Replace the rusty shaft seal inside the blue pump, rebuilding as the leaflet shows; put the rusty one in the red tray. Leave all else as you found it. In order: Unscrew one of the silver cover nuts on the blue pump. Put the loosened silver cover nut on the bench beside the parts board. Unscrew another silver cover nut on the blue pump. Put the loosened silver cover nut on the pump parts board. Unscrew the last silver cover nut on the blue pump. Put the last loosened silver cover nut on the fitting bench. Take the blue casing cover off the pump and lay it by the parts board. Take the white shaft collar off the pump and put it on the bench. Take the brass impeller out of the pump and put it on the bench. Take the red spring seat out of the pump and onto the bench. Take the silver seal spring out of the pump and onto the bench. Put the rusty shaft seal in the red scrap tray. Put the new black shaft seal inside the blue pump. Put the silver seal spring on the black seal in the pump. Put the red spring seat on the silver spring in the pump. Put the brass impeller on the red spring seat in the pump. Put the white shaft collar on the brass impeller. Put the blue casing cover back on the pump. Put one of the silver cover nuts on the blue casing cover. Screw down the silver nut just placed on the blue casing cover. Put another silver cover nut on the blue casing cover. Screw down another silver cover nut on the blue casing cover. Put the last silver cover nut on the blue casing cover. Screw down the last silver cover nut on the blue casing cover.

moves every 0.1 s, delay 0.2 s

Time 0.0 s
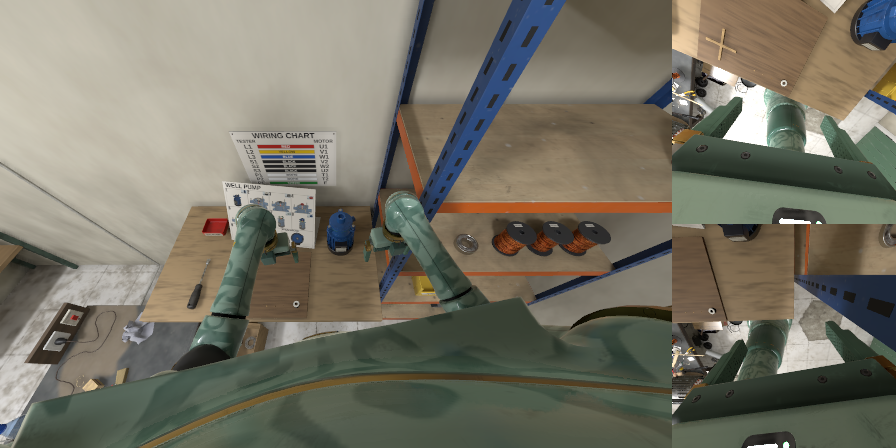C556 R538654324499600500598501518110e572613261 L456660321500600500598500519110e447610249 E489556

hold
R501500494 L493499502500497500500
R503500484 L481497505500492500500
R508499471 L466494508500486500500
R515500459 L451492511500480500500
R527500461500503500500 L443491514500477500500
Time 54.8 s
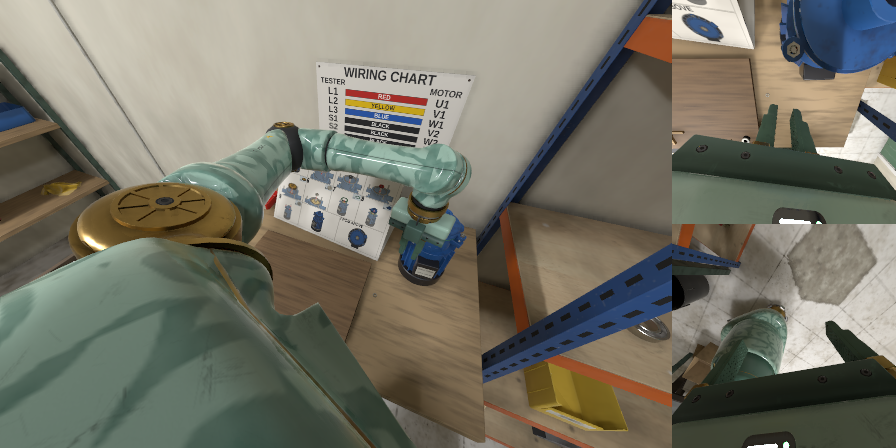C546 R582657198500600500546500411110e556599131 L548602328500600500568500427019e481554355 E555546

L524483505500533500500e523502494
L522491505500534500500e521505493
L520495504500535499500e518507493
L519497504500536499500e518510492
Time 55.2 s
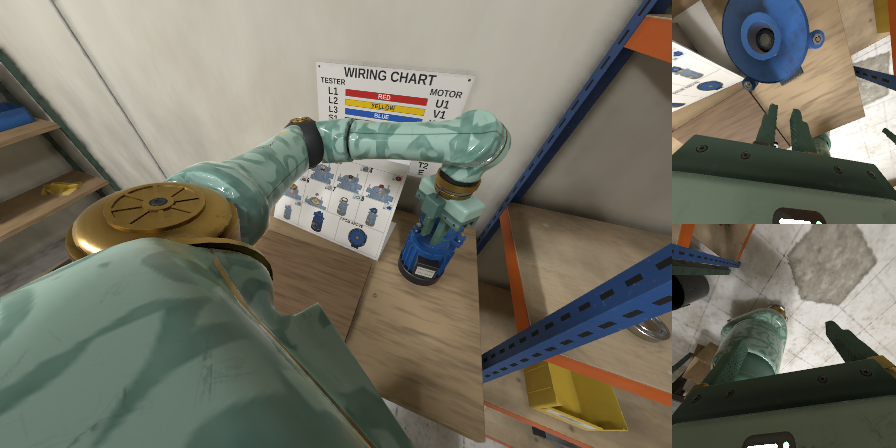C546 R582657198500600500546500411110e556599131 L557594330499600500524500403019e490553352 E555546

L521498504500536499500
L522498505500536499500
L522498505501536500500
L522497504501536499500
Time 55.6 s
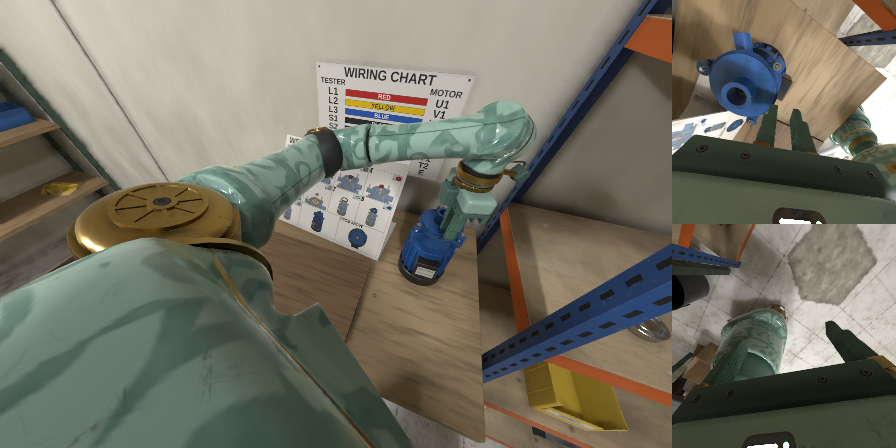C546 R582657198500600500546500411110e556599131 L567593332500600499471499404019e499557348 E555546

L522497504500535499500
L517498504500528499500
L512498503501520499500
L506499501501510499500
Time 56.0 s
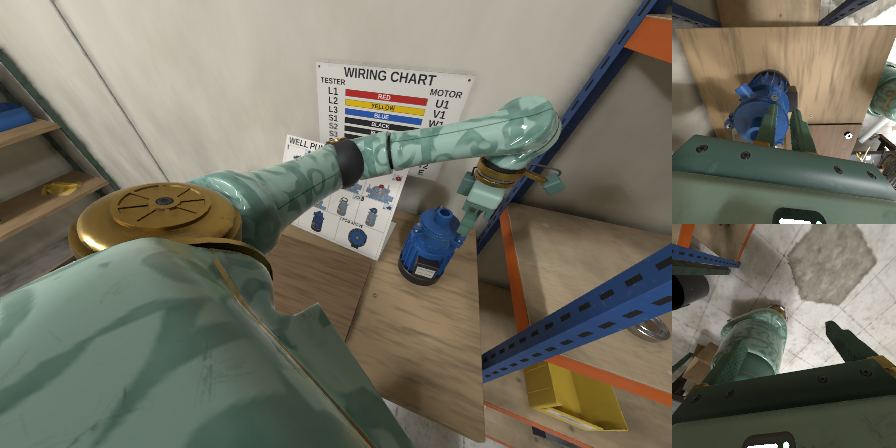C546 R582657198500600500546500411110e556599131 L575592333499600499432499427019e507559343 E555546

hold
hold
hold
L500499500500500500500
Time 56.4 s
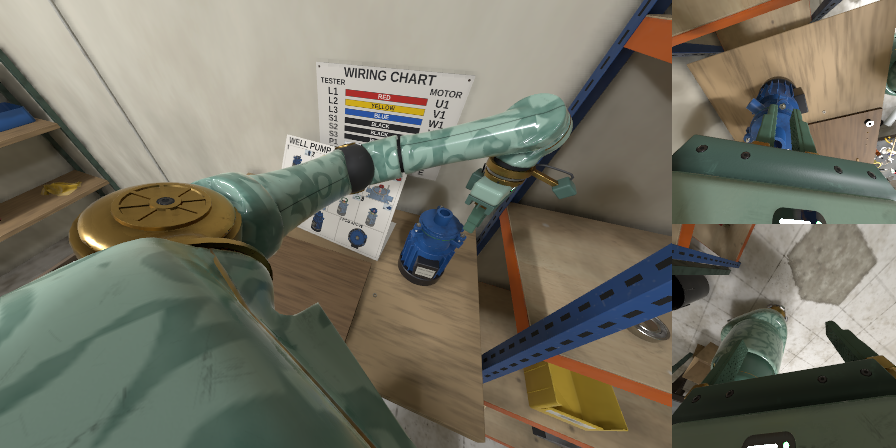C546 R582657198500600500546500411110e556599131 L577592334500600500423500436019e509560342 E555546

hold
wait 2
L499505501500499500500
L500510501500498500500
L500516500500498500500
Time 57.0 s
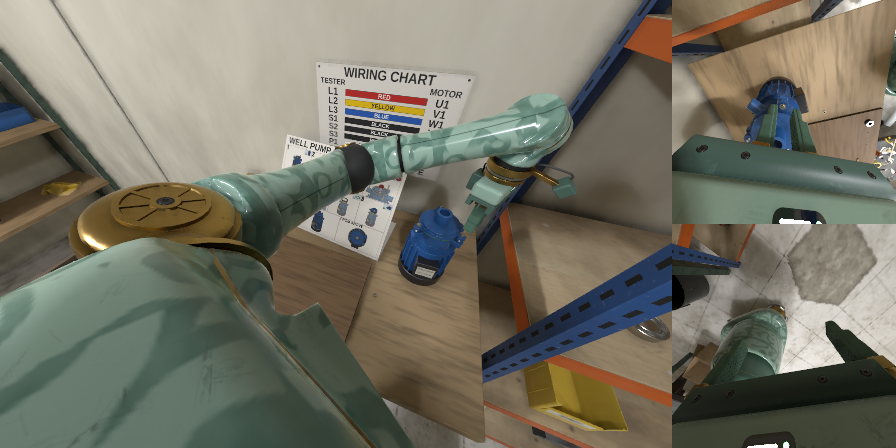C546 R582657198500600500546500411110e556599131 L577593334500600500423500436019e509560342 E555546

L500519500
L499516500
L499509500
hold
